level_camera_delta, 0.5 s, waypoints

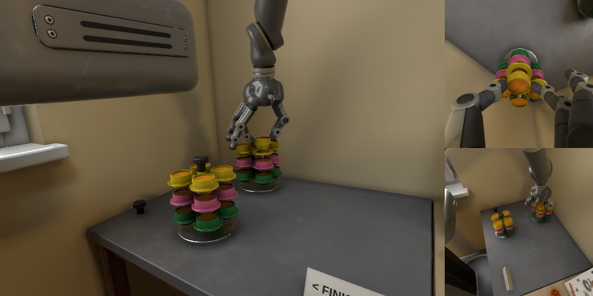R 109 145 782, -3 97 25, -99 1 -13, 43, tips 0 -34 176, 30 95 176, 0 32 177, -30 95 176. Camera 324, -2 22 98, 100 8 0

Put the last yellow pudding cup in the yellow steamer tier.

R499509501500500500485t500510498i500501500m500485496r500500499
